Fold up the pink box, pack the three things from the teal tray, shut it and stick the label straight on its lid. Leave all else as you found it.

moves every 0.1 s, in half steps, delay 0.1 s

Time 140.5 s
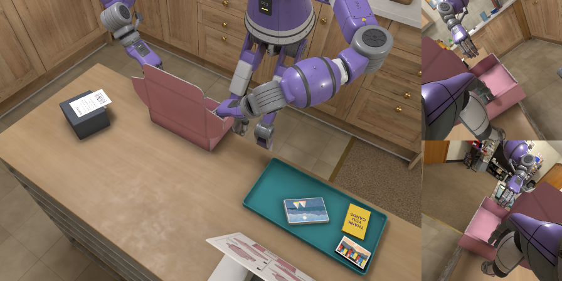C551 R451687464502600498575497434037t515521624i521574626m504573626r487573621e429618548 L513695417498600501584502446062t515492624i521415625m505415624r487414622e598634429

R485466544497536497500 L505520498m499498503
R489466534497534497500 L505508498
R495478518499522497500e503502546 L505506498m499498504
R498492506e502522522 L503508499498500495500i501500500m499497503
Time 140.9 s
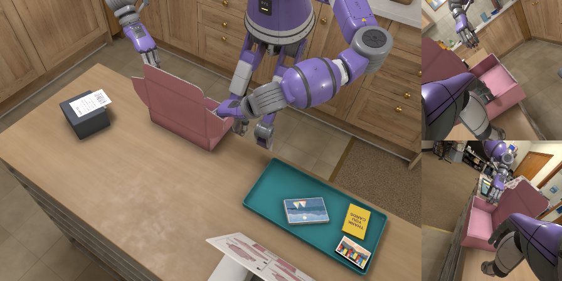C551 R448680474504600494555493416036t515521624i521573625m504572625r487573621e428614566 L513695417498600501584502446062t515492624i521415625m504415624r487414622e599634429

Re501532509
R498502499500500500500e502536507
Re502536507
Re502536505 Li499500500
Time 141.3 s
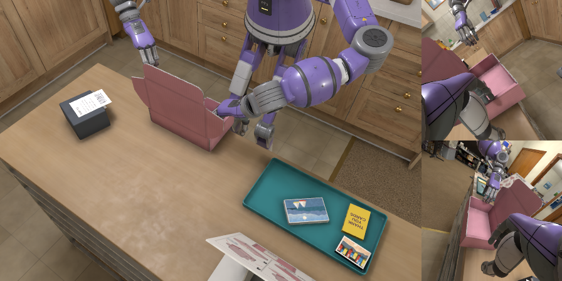C551 R447679475504600494551493414036t515521624i521573625m504572625r487573621e429620569 L513695417498600500584502446062t515492624i522415625m504415626r487414622e599634429

Re504536501
R499500497e506536502 Lm499497501
Re506538502
Re506540500
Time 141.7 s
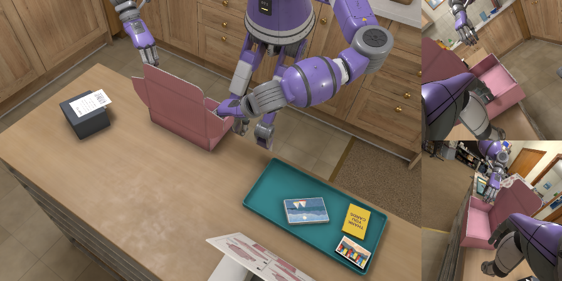C551 R447679475504600493551492414036t515521624i521573625m504572625r487573621e430627571 L513695417498600500584502446062t515492624i521415625m504415626r487414622e599633429

Re507542503
Re509542499
Re510544495
Re513546494
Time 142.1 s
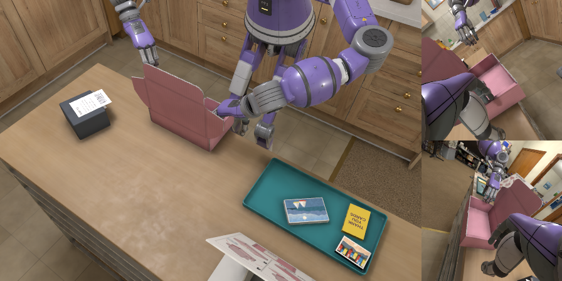C551 R447679475504600493551492414036t515521624i521573625m504572625r487573621e431636571 L513695417498600500584502445062t515492624i521415625m504414625r487414622e599634429

Re516550493
Re517554489
Re520558486
Re524560482
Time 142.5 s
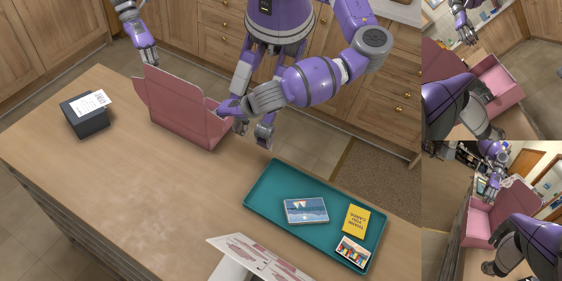C551 R447679475504600493551492414036t515521624i521573625m504572625r487573621e434646569 L513695417498600500584502445062t515492624i521415625m504414625r487414622e598634429

Re530562477
Re534562473
Re536562467
Re541562460
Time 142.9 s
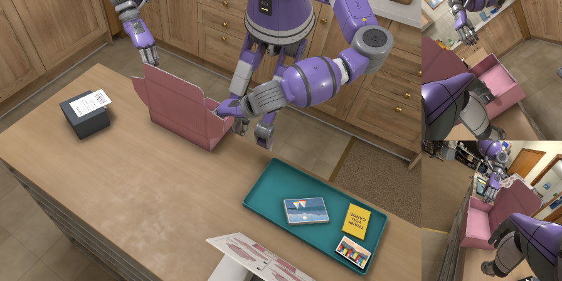C551 R447679475504600493551492414036t515521624i521573625m504572625r487573621e440659565 L513695417498600500584501445062t515492624i521415625m504414625r487414622e599634429

R499492504500508500500e534546474 L495498502497500497500t500502500i500498500m499495501r500498500
R498472512500522500500e517520500 L486474509494502498500
R495460519498534499500 L460464525490506503500t500502500m499495501
R493452523497538501500 L432476542482510508500m500501499e466486493
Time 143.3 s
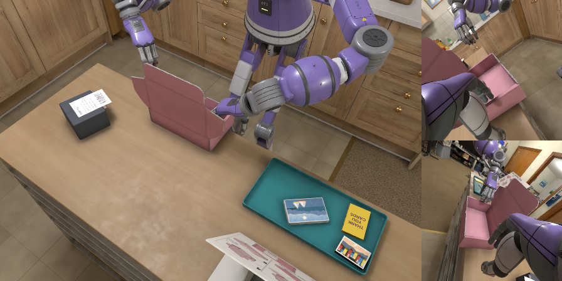C551 R447677476504600493545492411036t515521624i521573625m504572625r487573621e447669560 L512693418499600499583500445066t515493624i521413625m503411626r487412622e598633429

R496454522498538499500 L412494556476514512500m501502499e449494493
R497454520498536499500e506504502 L406500560475514514500m501502499e439496496
R497460518498532499500e526532465 L408506554475514514500m501501500e438502500
R497468514500528500500e545548434 L414516550475516516500e437508503
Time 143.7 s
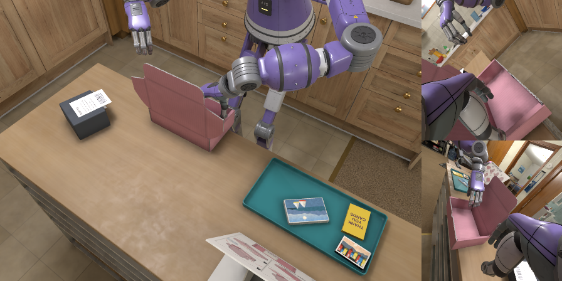C551 R446667480501599490519490402036t515521624i521573625m504572625r487573621e446668564 L495690427491598484579497438067t515494624i521413625m504412625r487412622e589631427

R499480508501518498500e541540434 L433544534474518518500e452526507
R499490504500508500500e521516463 L458576508475518520500e479544511
L476594484480516518500e490554513
L478572468485510516500
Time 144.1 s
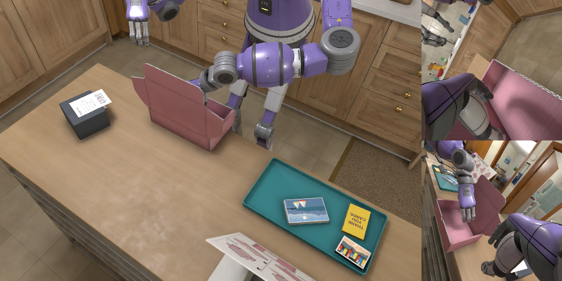C551 R445662483501599489505489401036t515521624i521573625m504572625r487573621e454675554 L480698434476592469571494430066t515494624i521413625m504412626r487412622e579635429

L474544458490506509500
L468520451496504505500
R500500500 L463504445499504502500
L460500442
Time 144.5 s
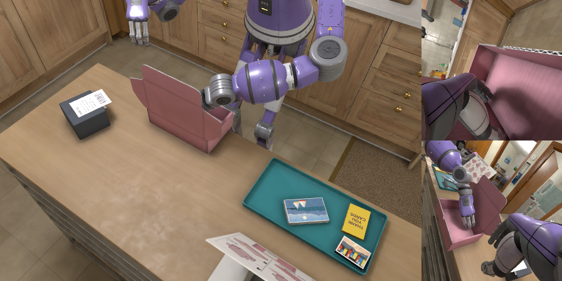C551 R445662483500599489505489401036t515521624i521573625m504572625r487573621e454675554 L474708425468587464567494426066t515494624i521413625m504412626r487412622e574643432

L461500446498502499500
L468500455498502499500
L486486480
L509462510e521474485
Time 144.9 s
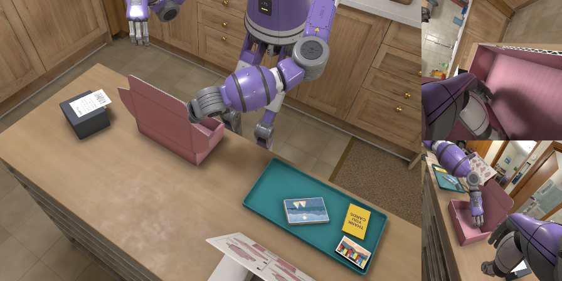C551 R445662483500599489505489401036t515521624i521573625m504572625r487573621e453675554 L467708414467587464566494425066t515494624i521413625m504412626r487412622e563645435

L523434528e548454471
L528410528502496501500e550444470
L535412520506488500500t500506500i500494500m500495500r500495500e555446474
L551430511513478501500t500509500i500491500m500492500r500492500
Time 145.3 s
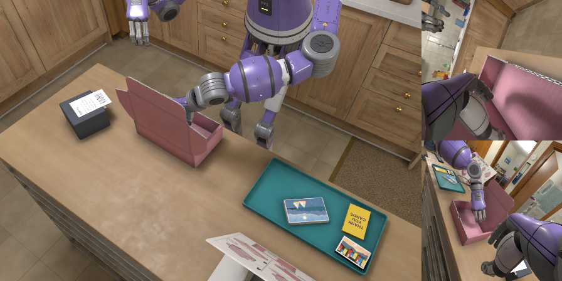C551 R445662483500599489505489401036t515521624i521573625m504572625r487573621e454675554 L470696418467587464566494425066t515494624i521413625m504412626r487412622e570637431

L564454507517470500500t500507500
L568460503519464501500
L568470503520464499500
L568470501520464499500
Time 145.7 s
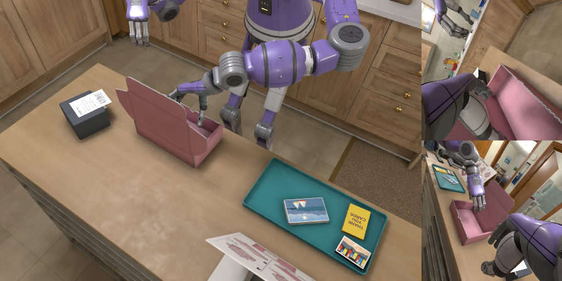C551 R445662483500599489506489401036t515521624i521573625m504572625r487573621e454675554 L482684420473590467580501440083t515502624i521404625m504405626r487404622e585630427

L568470503519466501500
L566470502519466501500
L568470501520464499500e568476512
L566470500518464498500
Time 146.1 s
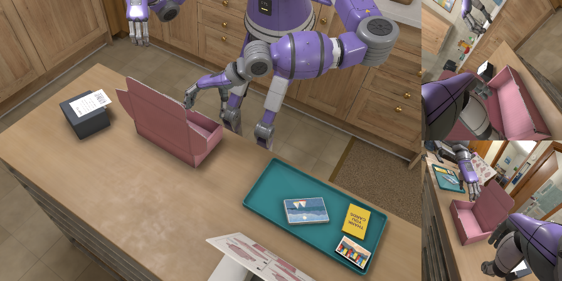C551 R445662483500599489505489401036t515521624i521573625m504572625r487573621e453675554 L496678420481594473592508463083t515502624i521404625m504404626r487404622e600626428

L566470502517466500500
L568472503519464501500
L568470501519466501500
L566470500517466500500
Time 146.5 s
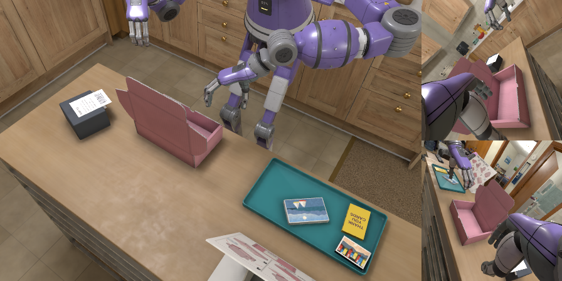C551 R445662483500599489505489401036t515521624i521573625m504572625r487573621e454675554 L511671421486597482599512489083t515502624i521404625m504404626r487404622e615622432

L566470500518466498500
L568472501520464499500
L562474500517468500500
L551478501513474501500
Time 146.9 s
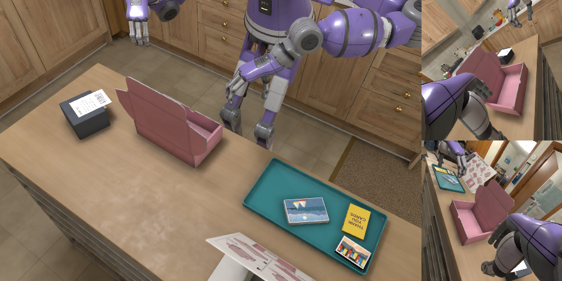C551 R445662483500599489505489401036t515521624i521573625m504572625r487573621e454675554 L525665422489599491598512516083t515502624i521404625m504404626r487404622e628619439

L532486502509484499500
hold
hold
hold
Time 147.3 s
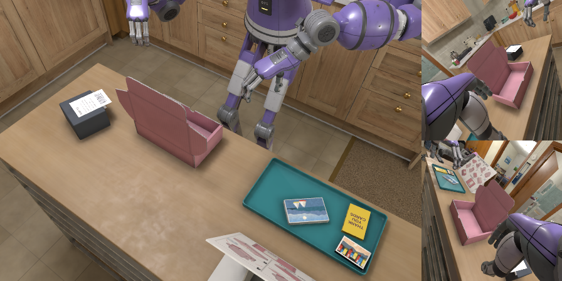C551 R445662483500599489505489401036t515521624i521573625m504572625r487573621e454675554 L533662422490599497595511529083t515502624i521404625m504404626r487404622e634618443

hold
B501501499
B502506497
B504512493
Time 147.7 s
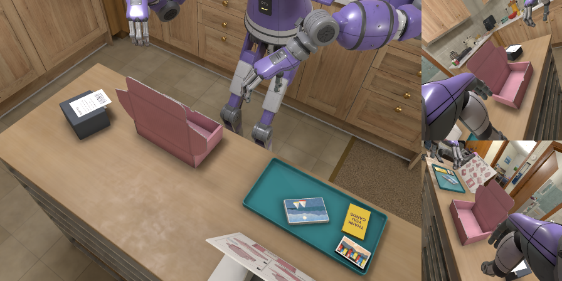C551 R445662483500599489505489401036t515521624i521573625m504572625r487573621e454675554 L532662422490599497595510529083t515502624i521404625m504404626r487404622e634618443

B507519489
B510525485
B512529483
B512532481
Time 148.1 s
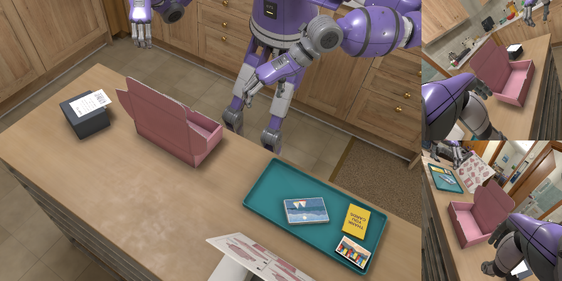C551 R449662479500599489502489401036t515521624i521573625m504572625r487573621e458675550 L533662415490599497596510526083t515502624i521404625m504404626r487404622e635618434

L500500500 B513535480
B514536479
B514536479
B514534479
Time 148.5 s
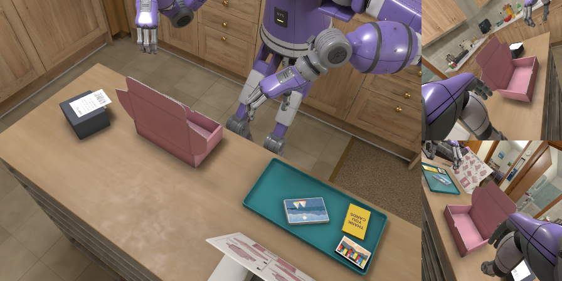C551 R454662472499599489496489401036t515521624i521573625m504572625r487573621e468675543 L535662403490599498597510520083t515502624i521404625m504404626r487404622e637618417

B513532481
R500500500 B511527484
B509523486
B506517489
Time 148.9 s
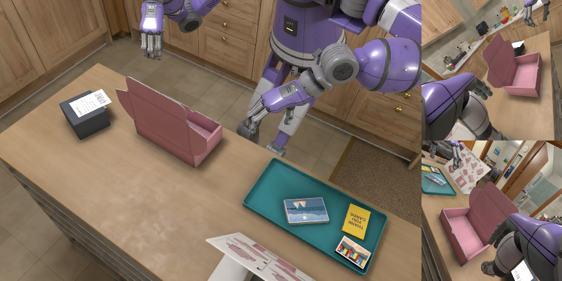C551 R458662466499599490491489401036t515521624i521573625m504572625r487573621e476675536 L535662393490599498598510515083t515502624i521404625m504404626r487404622e638618400

B504511493
B502505497
hold
hold
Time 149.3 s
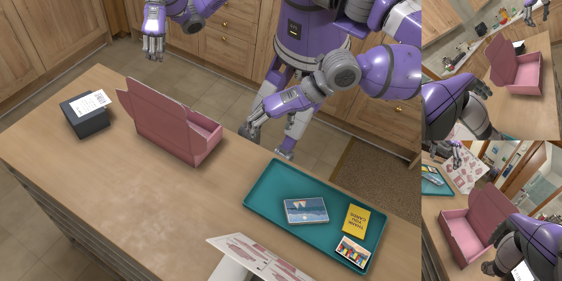C551 R459662464498599490489489401036t515521624i521573625m504572625r487573621e479675533 L535662389490599499599510513083t515502624i521404625m504404626r487404622e638618394

hold
hold
hold
hold
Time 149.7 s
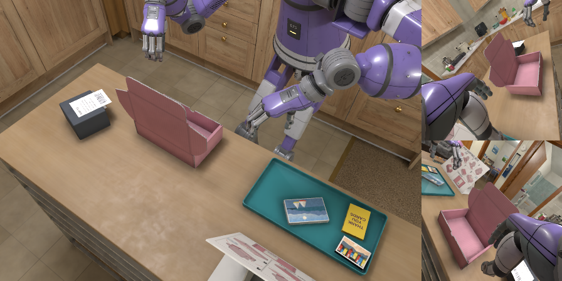C551 R459662464498599489489489401036t515521624i521573625m504572625r487573621e479675533 L535662390490599499599510513083t515502624i521404625m504404626r487404622e638618394

hold
L509508488500486500500t500505500i500496500m500495500r500495500
L518516477503472499500
L523522473503464499500t500503500
L524522471501462498500
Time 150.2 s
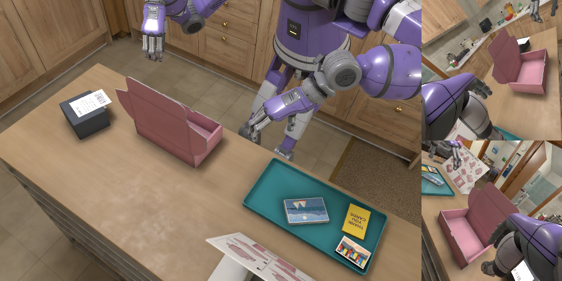C551 R459662464499599489489489401036t515521624i521573625m504572625r487573621e479675533 L537664388490600498597510522091t515506625i521400625m504401626r487400622e640619395

L522522470501462498500
L523522468503460497500
L523524468503460497500
L522524470501462498500
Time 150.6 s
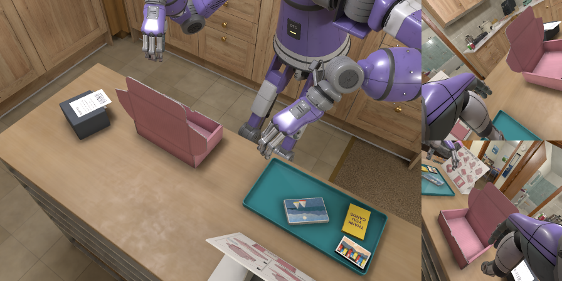C551 R459662464499599489489489401036t515521624i521573625m504572625r487573621e479675533 L542668381492600498587508549092t515507625i521400625m504400626r487399622e642619396

L524522471501462498500
L524522471503462499500
L523522468503460499500
L523524468501460496500
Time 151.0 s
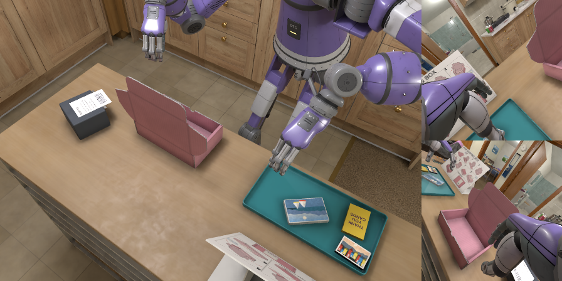C551 R459662464498599489489489401036t515521624i521573625m504572625r487573621e479675533 L547673375494600497570506571092t515507625i521400625m504400626r487399622e643620396

L523522468501462496500
L525522469503462499500
L524524471503462499500
L523524468501460496500
